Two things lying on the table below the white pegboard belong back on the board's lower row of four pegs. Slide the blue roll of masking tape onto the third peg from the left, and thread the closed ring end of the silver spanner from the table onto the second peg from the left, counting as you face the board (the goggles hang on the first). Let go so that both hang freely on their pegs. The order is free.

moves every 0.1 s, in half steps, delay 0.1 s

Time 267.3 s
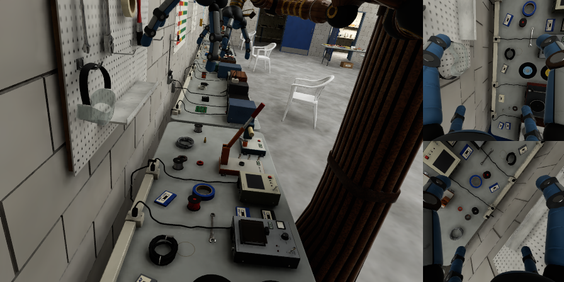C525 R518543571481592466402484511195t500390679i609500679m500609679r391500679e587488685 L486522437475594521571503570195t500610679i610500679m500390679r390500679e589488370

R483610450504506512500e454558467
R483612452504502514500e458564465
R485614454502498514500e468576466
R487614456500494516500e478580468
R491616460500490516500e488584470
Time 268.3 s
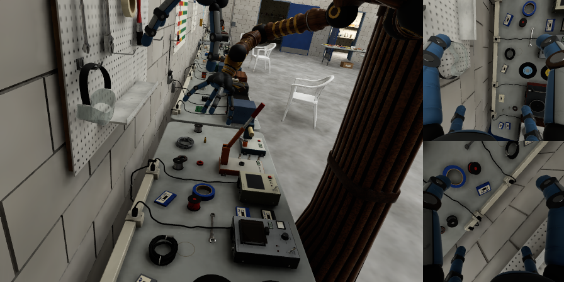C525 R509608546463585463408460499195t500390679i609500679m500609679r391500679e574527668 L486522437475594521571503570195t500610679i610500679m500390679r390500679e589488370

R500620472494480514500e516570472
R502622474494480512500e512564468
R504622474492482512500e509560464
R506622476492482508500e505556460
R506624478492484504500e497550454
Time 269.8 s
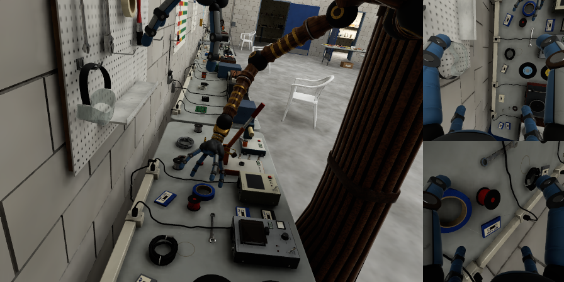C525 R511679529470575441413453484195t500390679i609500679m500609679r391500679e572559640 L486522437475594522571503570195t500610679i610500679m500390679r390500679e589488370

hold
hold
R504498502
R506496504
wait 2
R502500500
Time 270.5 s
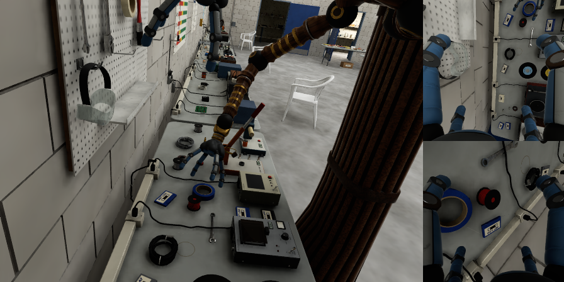C525 R512679530470576442413453484195t500390679i609500679m500609679r391500679e573559641 L486522437475594522571503570195t500610679i610500679m500390679r390500679e589488370

R502504500t500503500i497500500m500497500r503500500
R502520500t500509500i491500500m500491500r509500500
R500536498t500512500i488500500m500488500r512500500
R500546498t500510500i489500500m500489500r511500500
R500550498t500507500i489500500m500489500r511500500
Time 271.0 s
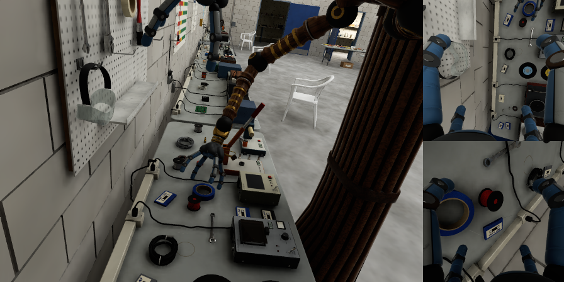C525 R511684529470575441413454484182t500399679i601500679m500601679r399500679e572560637 L486522437475594522571503570195t500610679i610500679m500390679r390500679e589488370

R502546498t500505500i489500500m500489500r511500500
R502536500500502500500t500505500i490500500m500489500r511500500
R502526504t500506500i496500500m500496500r504500500
R504518506500500500500t500503500i501500500m500501500r499500500
R504510504t500509501i482500500m500482500r519498500
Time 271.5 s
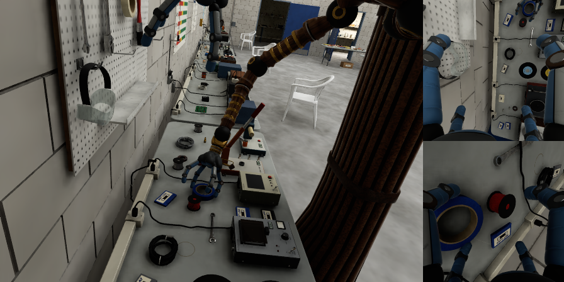C525 R511695529470575441413454485157t500409679i586500679m500585679r414501679e571564628 L486522437475594522571503570195t500610679i610500679m500390679r390500679e589488370

R504508506t500521501i462500497m500462497r540497497
R504506506t500531500i450500492m500450492r552497492
Rt500525500i471500495m500471495r539490495
R502502504t500529497i487500496m500487496r534487493
R504504504t500521498i509500502m500509502r517482498
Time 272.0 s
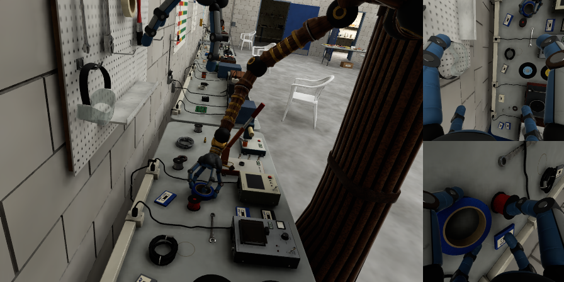C525 R512697529471576441412455485107t500415680i542500674m500541674r434518678e570564627 L486522437475594522571503570195t500610679i610500679m500390679r390500679e589488370

Rt500514499i518500504m500518504r509481500
Rt500508500i521500504m500521504r504479501
Rt500506500i517500502m500517502r503479501
Rt500505500i511500501m500512501r504482501
Rt500504501i508500501m500508501r506485501
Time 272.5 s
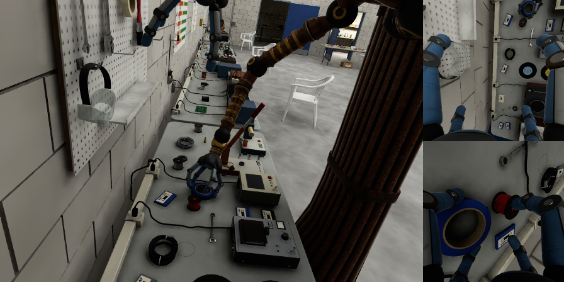C525 R512698530471576441412454485123t500417679i561500678m500561678r426516678e570564627 L486522437475594522571503570195t500610679i610500679m500390679r390500679e589488370

R502498502t500503501i506500501m500506501r507488501
R502488500t500502500i505500500m500504500r507489500
R502476498m500504500
R500458496t500504500i503500500r506492500
R498444496
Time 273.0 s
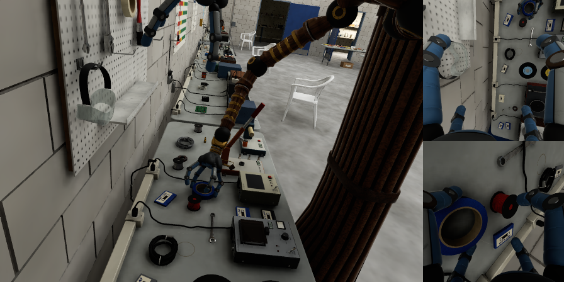C525 R512696529471576441413454484138t500412678i570500679m500570679r421508678e571564629 L486522437475594522571503570195t500610679i610500679m500390679r390500679e589488370

R498438494r506493501
R500442492i501500500m500501500
R500456494i501500500
R500472496m500501500
R502486498m500501500
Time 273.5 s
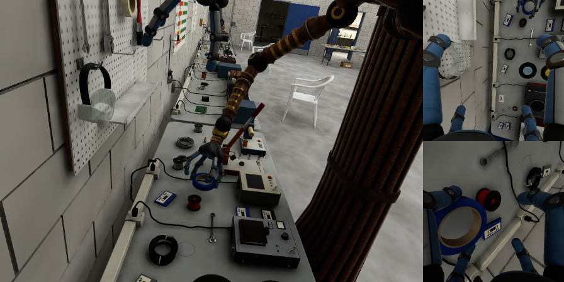C525 R511681528470576442413454485140t500412678i572500679m500572679r420507679e572560638 L486522437475594522571503570195t500610679i610500679m500390679r390500679e589488370

hold
Ri501500500
hold
R502496504500498502500
R500488504500492506500
R498478504500486514500
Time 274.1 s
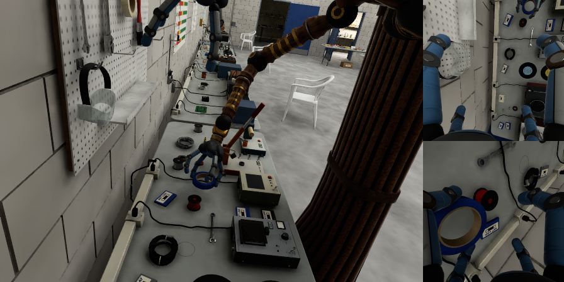C525 R510679527470575441413453484140t500412678i573500679m500572679r419507679e572559638 L486522437475594522571503570195t500610679i610500679m500390679r390500679e589488370

R492462506500476524500
R488446510502468534500
R484432516507466544500
R488424516511466552500
R488416518517470556500
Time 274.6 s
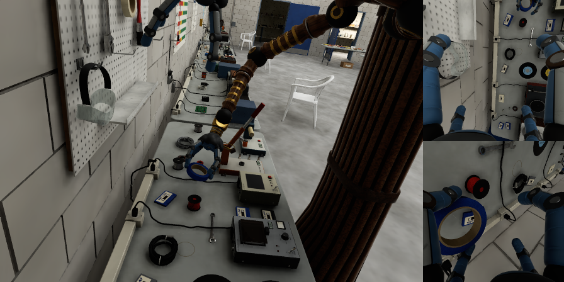C525 R507667529466568436435433463141t500412678i573500679m500572679r419507679e573554646 L486522437475594522571503570195t500610679i610500679m500390679r390500679e589488370

R488412518523478556500e553510543
R488408520529486554500e559518537
R488404522533494554500e556522529
R488402522539500551500e538514517
R488400522545506545500e512504504
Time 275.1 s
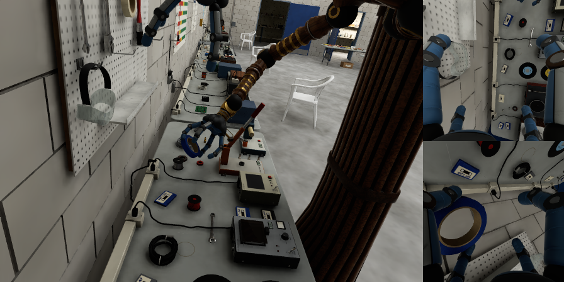C525 R502642535444561443485425435141t500412678i573500679m500572679r420507679e588557659 L486522437475594522571503570195t500610679i610500679m500390679r390500679e589488370

R488400524549510539500e480488494
R486400524552512533500e450474483
R484398526556512527500e424460469
R482396526560512519500e405444459
R478392528564510511500e395426451
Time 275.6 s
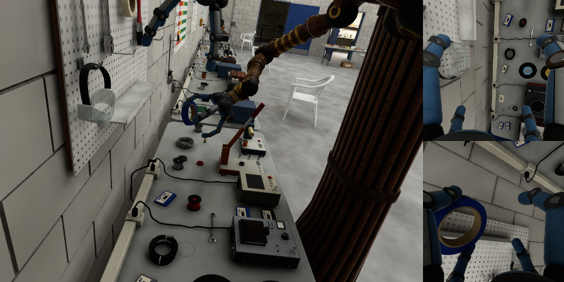C525 R497614543420556476501463407141t500412678i573500679m500573679r420507679e580551658 L486522437475594522571503570195t500610679i610500679m500390679r390500679e589488370

R472388530564504505500e395406451
R466388534564496497500e405384461
R461388537562488489500e420364473
R456390535554478485500
R456398533548470483500
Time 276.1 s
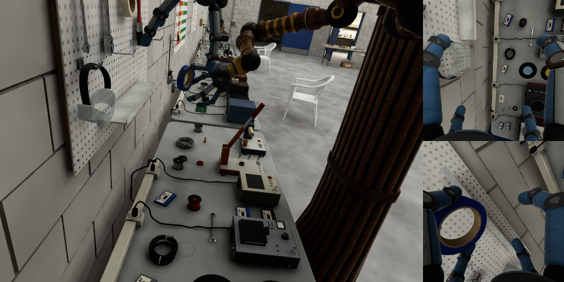C525 R488583553419558508506522403141t500412678i573500679m500573679r420507679e556522649 L486522436475594522571503570195t500610679i610500679m500390679r390500679e589488370

R456408533538464481500 L504496506
R456418529528462482500
R468440522518468486500
R480464514510478492500e512440516
R490484508
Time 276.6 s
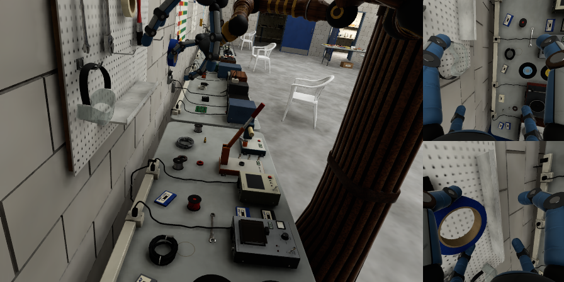C525 R476561560426567504541549423141t500412678i573500679m500573679r420507679e554487656 L486522437475594522571503570195t500610679i610500679m500390679r390500679e589488370

R500494504500498500500
L504500500
L504498502
hold
hold
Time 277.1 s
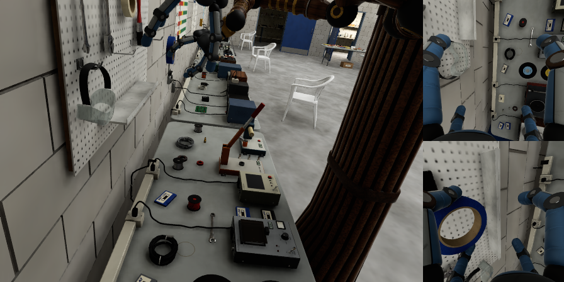C525 R475559561427568501545549425141t500412678i573500679m500573679r420507679e555483657 L486522437475594522571503570195t500610679i610500679m500390679r390500679e589487370

hold
R504498504
hold
hold
R488498502
R470496502
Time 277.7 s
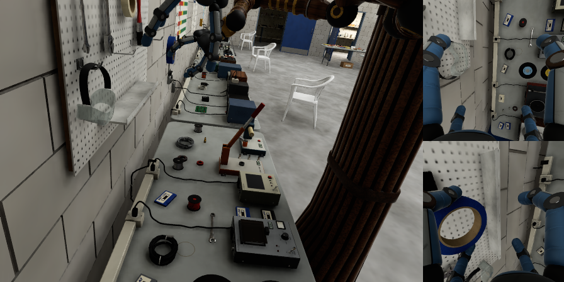C525 R475559561427568501545549425141t500412678i573500679m500573679r420507679e555483657 L486522437475594522571503570195t500610679i610500679m500390679r390500679e589487370

R450494503
R438494501
R436494503
R438494503
R444496503e484502476
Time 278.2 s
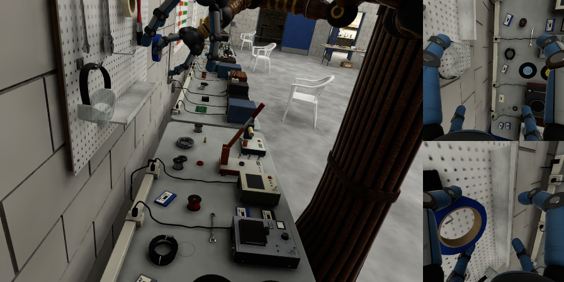C525 R458558561427569502545549425141t500412678i573500679m500573679r420507679e552484653 L486522437475594521571503570195t500610679i610500679m500390679r390500679e589487370

R450500503e484500474
R460510505e486516478
R470522504e488526482
R484528502
R496534504
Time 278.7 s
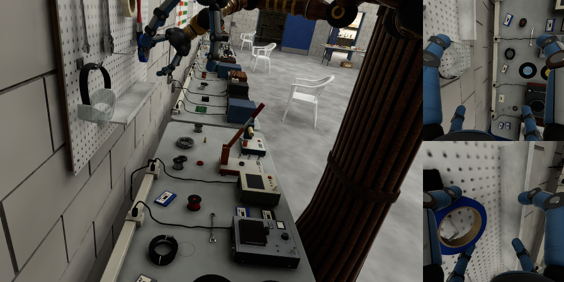C525 R446562561427569501545549425141t500412678i573500679m500573679r420507679e549485648 L486522437475594522571503570195t500610679i610500679m500390679r390500679e589487370

R502524504
R504514502
hold
R504500504
hold
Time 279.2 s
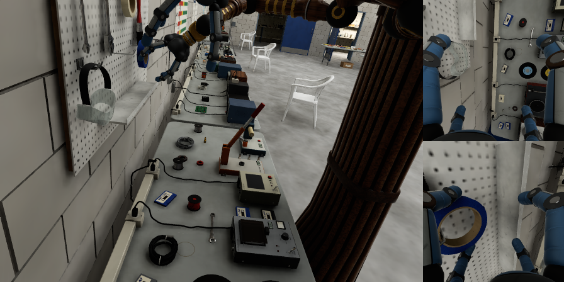C525 R446567561427568501545549425141t500412678i573500679m500573679r420507679e549490647 L486522437475594522571503570195t500610679i610500679m500390679r390500679e589488370

hold
R504500502500500496500t500504501r505496500 Lt500497500i497500500m500503500r503500500
R508498502500500492500t500501500r502498500 Lt500495500i495500500m500505500r505500500
R508498504500500490500t500499500r500501500 Lt500495500i495500500m500505500r505500500
R508498504498500490500t500499500i502500500m500502500r499500500 Lt500496500i495500500m500505500r505500500
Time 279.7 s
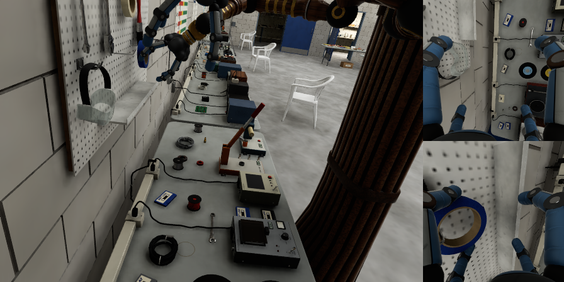C525 R446567561429571501547548426142t500411678i573500679m500573679r418507679e548489647 L486522437475594522571503570192t500606679i606500679m500394679r394500679e589488370

R508496502498500490500t500499500i503500500m500503500r499500500 Lt500497500i495500500m500505500r505500500
R508496502500500490500t500498500i504500500m500504500r498499500 Lt500497500
R510496502500500492500t500496500i508500500m500508500r494498500
R510494502500500492500t500494500i516500500m500516500r489496500 Lt500499501i495500501m500505501r505500501
R508494502500500490500t500489500i519500500m500520500r485495500 Lt500492502i486500502m500514502r514500502
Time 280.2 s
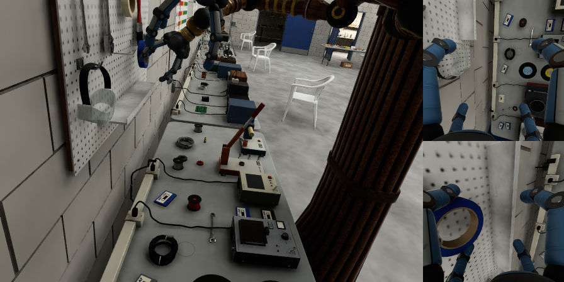C525 R448567561436577501550543425152t500407678i579500679m500579679r414506679e548486646 L486522437475594522571503570181t500601679i600500679m500400679r400500679e589488370

R508496502500500490500t500490501i520500500m500520500r483496500 Lt500501500i499500500m500501500r501500500
R508496502500500492500t500488501i518500500m500518500r483497500 Lt500501499i505500499m500495499r495500499
R508494502500500492500t500497501r490498500e494490488
R508494502500500492500t500497500r497499500 Lt500500499
R510496502498500492500
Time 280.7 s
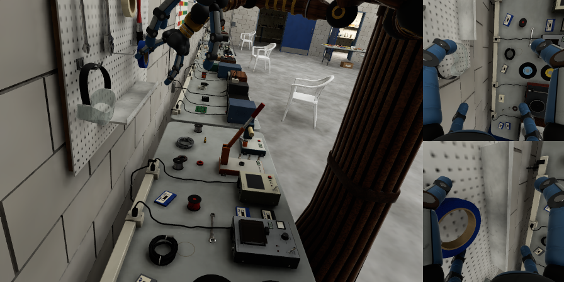C525 R450566561443582501554539425193t500394679i607500679m500607679r391500679e548483645 L486522437475594522571503570180t500600679i599500679m500401679r401500679e589488370

R510496504498500490500
R508494504500500490500
Rt500501500
R506496502500500496500
R518498504500500498500
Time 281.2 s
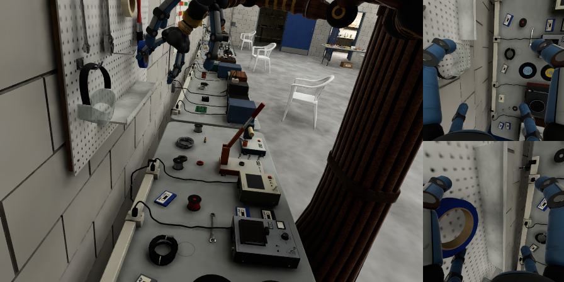C525 R451565561449586501557534425195t500393679i607500679m500607679r392500679e547482644 L486522437475594522571503570180t500600679i600500679m500400679r400500679e589488370

R532498504
R550500503
R564502503e510494516
R570504513e518492528
R572506525e522498534
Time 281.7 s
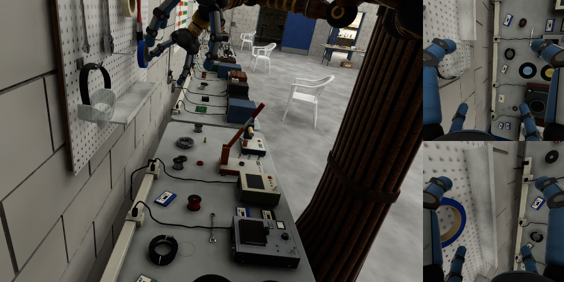C525 R463566561449586500557534425194t500393679i607500679m500607679r392500679e550480649 L486522437475594522571503570180t500600679i600500679m500400679r400500679e589488370

R577510545e535502550
R579514561e547500561
R575514565
R569512557
R551508539
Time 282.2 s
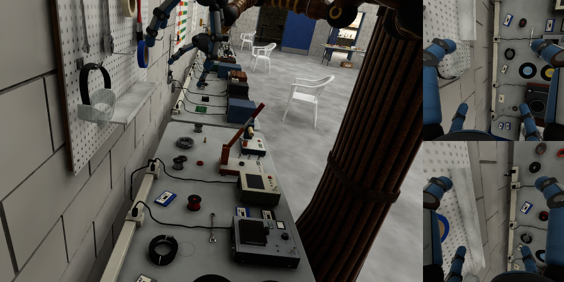C525 R484569575448586500557534425194t500393679i607500679m500607679r392500679e562479664 L486522437475594522571503570180t500600679i600500679m500400679r400500679e589488370

R530506524
R514504512
hold
R502498500
hold
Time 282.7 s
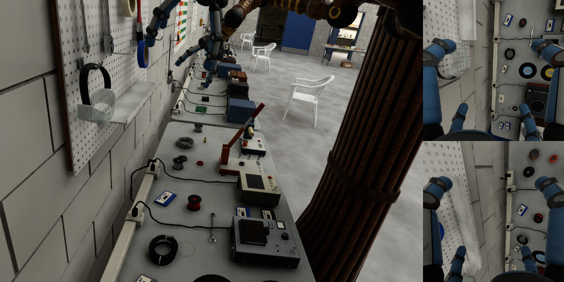C525 R489570579449586500557534425194t500393679i607500679m500607679r392500679e568480670 L486522437475594522571503570180t500600679i600500679m500400679r400500679e589488370

hold
hold
L506496504
L506494504
L506496504
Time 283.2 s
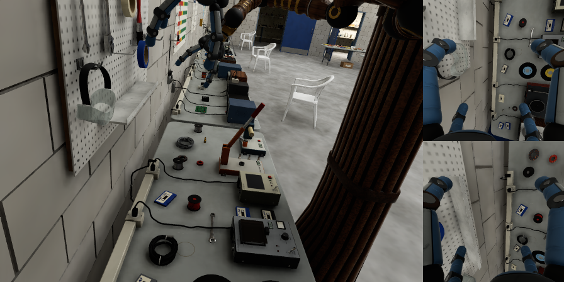C525 R490570579449586500557534425194t500393679i607500679m500607679r392500679e568480670 L486522437475594521571503570180t500600679i600500679m500400679r400500679e589488370

hold
L504498502
hold
Lt500496500i499500500m500501500r501500500
L506504504504506494500t500490500i493500500m500507500r507500500
L510514506510512486500t500487500i489500500m500511500r511500500
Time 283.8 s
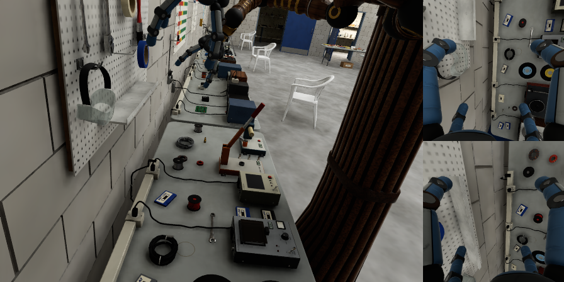C525 R489570579449586500557534425194t500393679i607500679m500607679r392500679e567480670 L487522437476595522572502570177t500597679i599500679m500401679r401500679e589488370

L514526510514516478500i489500500m500511500r511500500
L516536512520518472500t500495500i489500500m500511500r511500500
L518550516525518462500t500497500i489500500m500511500r511500500
L520564522531518452500t500496500i489500500m500511500r511500500
L518574528535510448500t500494500i488500500m500512500r512500500e447544543
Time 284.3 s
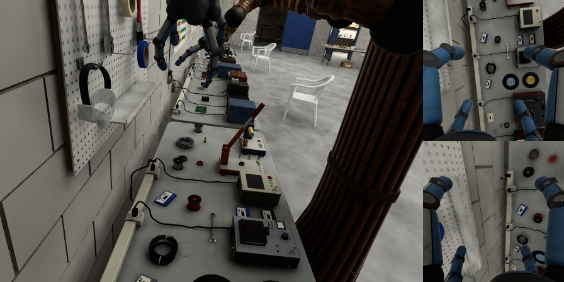C525 R489570579449586501557534425194t500393679i607500679m500607679r392500679e567480670 L492532441508591542578468555147t500585679i582500679m500418679r418500679e582495374

L518582530535500448500t500493500i488500500m500512500r512500500e453550543
L516586532535488450500t500492500i488500500m500512500r512500500e461574543
L514592536533478452500t500492500i488500500m500512500r512500500e477592540
L513594538529470454500t500492500i488500500m500512500r512500500e494596534
L511596540527462458500t500490500i488500500m500512500r512500500
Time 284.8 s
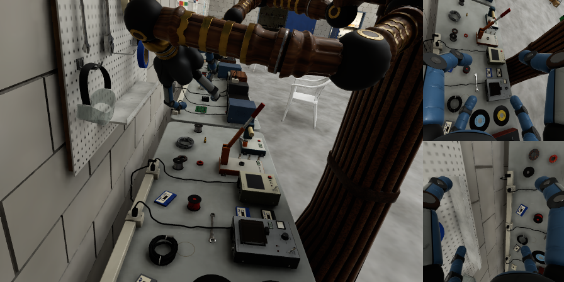C525 R489570579449586500557534425194t500393679i607500679m500607679r392500679e568480670 L496556450539558572545420540118t500573679i564500679m500436679r436500679e573514384

L507596540523454464500t500488500i488500500m500512500r512500500
L505594540520450468500t500488500i488500500m500512500r512500500
L505592542518446472500t500488500i487500500m500513500r513500500
L503590542514442474500t500488500i489500500m500511500r511500500
L501588540512440476500t500488500i494500500m500506500r506500500
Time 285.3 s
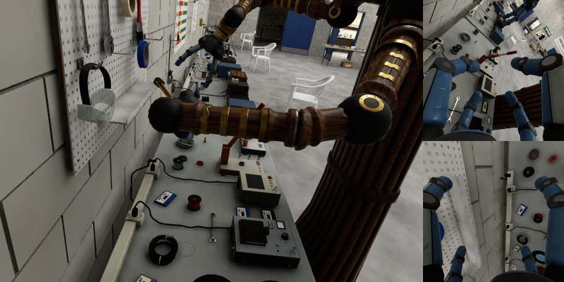C525 R489570579449586500557534425194t500393679i607500679m500607679r392500679e568480670 L496582462515530594498405530082t500556679i546500679m500454679r454500679e587543387

L499584540512440480500t500488500i496500500m500503500r503500500e604590519
L499584540510438480500t500495499i491500497m500509497r509500497e608586526
L499582540510438480500t500499500i499500500m500501500r501500500e611584536
L499580538510438482500t500499500i499500500m500501500r501500500e607580547
L499578538510438482500t500489497i489500496m500512496r511500496e599570553
